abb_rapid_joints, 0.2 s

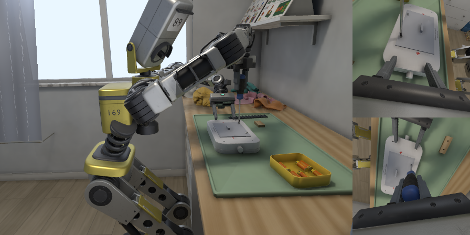R joints 122 0 -92 68 121 -99 -49, 414 58 210, 0 0 -100, 87 49 0, 29. L joints 108 71 -113 119 136 -50 -63, 372 142 63, 0 -77 -63, -100 0 0, 70. Torso joints 233. Base. Camera 135 -999 383, 1 96 -27, 100 -2 -2
T_ROB_R: MoveAbsJ [121.7,0.0,-92.5,68.3,120.7,-99.2,-48.9], vmax, fine, tool0;
T_ROB_R: g_MoveTo 29.0;
T_ROB_L: MoveAbsJ [107.8,70.7,-112.9,118.8,136.2,-49.6,-62.7], vmax, fine, tool0;
T_ROB_L: g_MoveTo 69.9;
Set_torso [233.2];
Set_base [0.0,0.0,0.0];

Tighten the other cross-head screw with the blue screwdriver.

T_ROB_R: MoveAbsJ [124.3,-0.2,-96.8,68.4,124.5,-96.5,-20.7], vmax, fine, tool0;
T_ROB_R: g_MoveTo 0.3;
T_ROB_L: MoveAbsJ [107.6,70.3,-113.4,118.8,135.1,-49.4,-62.5], vmax, fine, tool0;
Set_torso [231.7];
Set_base [-0.2,0.0,0.0];
